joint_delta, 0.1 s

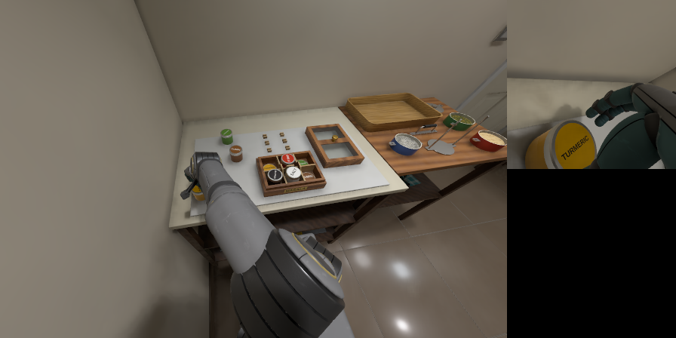R joints 55 -26 86 121 50 30 -33, 379 283 81, 0 0 -100, 82 57 0, 66, tips 12 0 104, 20 79 105, 5 79 105. Torso joints 461. Base. Camera 14 146 587, 62 -11 -78, -18 -98 0

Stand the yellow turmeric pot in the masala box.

R523511536514511471487494t500504500i500496500m500496500 B500500500
